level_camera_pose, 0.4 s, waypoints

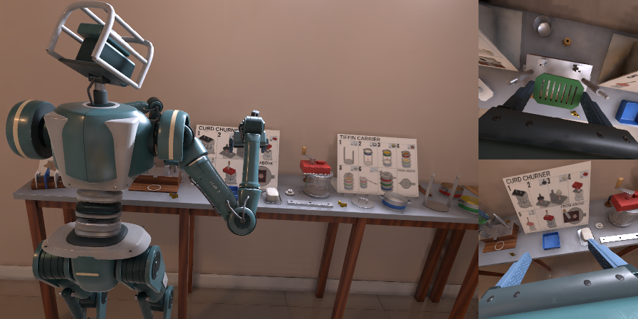R 60 396 1172, -2 64 77, 100 -5 7, 110. L -347 514 1447, 0 99 13, 100 0 -3, 87. Base. Camera 690, 3 35 94, 100 -8 0
R515599543498564577600495507110 L413628612500599513600500497087 B500500500

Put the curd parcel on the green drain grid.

R522607549517569571598498478110 L413639612500599513600500502078
